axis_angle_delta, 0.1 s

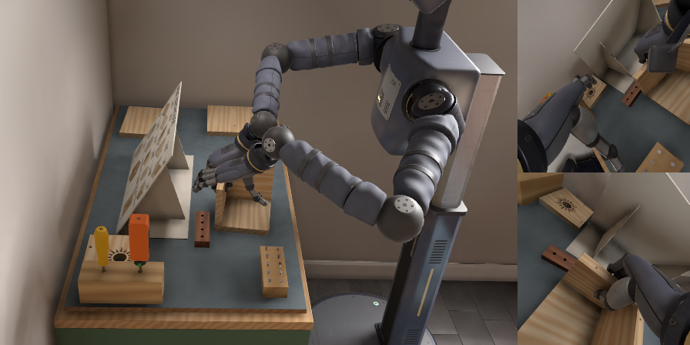R 555 55 111, 0 1 -100, 100 -5 0, 10, tips 17 31 124, 20 57 125, 0 56 124, -13 55 120, -28 54 109. L 538 240 209, 0 0 -100, -91 42 0, 96, tips 15 36 106, 22 -130 107, 4 -130 108, -12 -131 104, -31 -125 83. Base. Camera 641 1447 1093, -11 -83 -55, -99 8 8

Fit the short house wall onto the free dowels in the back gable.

right position: -0.1 -0.1 -1.3; rotation: -0.19 0.80 -0.57 1.0; gripper: 0.0; thumb: 0.6 4.9 -3.1; index: -0.1 -2.7 -1.4; middle: 0.4 -1.4 -0.7; ring: 0.1 -0.5 -0.2; little: 0.1 -0.1 0.0
left position: 0.3 0.1 -0.2; rotation: -0.27 0.96 0.01 0.2; thumb: -0.1 -0.1 0.1; index: 0.0 0.0 0.0; middle: 0.0 0.1 0.1; ring: 0.0 0.0 0.0; little: 0.0 0.0 0.0
base: 0.0 0.0 0.0
